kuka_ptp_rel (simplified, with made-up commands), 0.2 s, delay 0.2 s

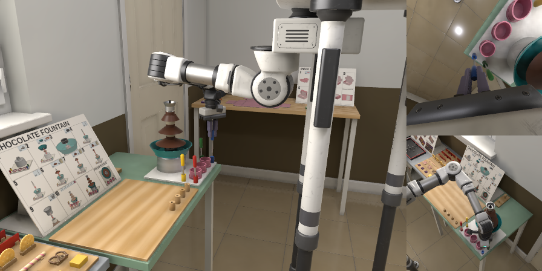R joints 5 97 104 105 87 75 113, 513 -406 145, 0 0 -100, 67 74 0, 12. Torso joints 675. Base. Camera 176 947 562, 26 -92 -29, -96 -27 0

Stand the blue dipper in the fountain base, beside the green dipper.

PTP_REL {A1 -0.22, A2 -0.62, A3 0.64, A4 0.19, A5 1.07, A6 -1.09, A7 -0.18}
GRIP(0.5)
